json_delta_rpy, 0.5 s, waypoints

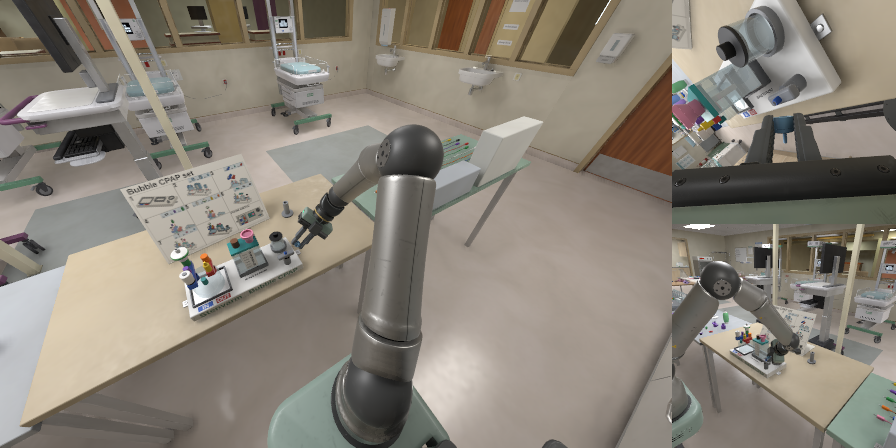R 504 -49 126, 10 70 -71, -48 -59 -65, 20. Base. Camera 3 107 707, 61 -38 -69, -52 -85 0

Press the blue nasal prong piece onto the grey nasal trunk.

{"arm": {"position": {"x": 8.9, "y": 23.9, "z": 5.0}, "rotation": {"roll": 10.3, "pitch": 27.3, "yaw": -14.8}, "grip": 0.00}, "base": {"forward": -0.1, "left": -0.3, "turn_left": 0.0}}
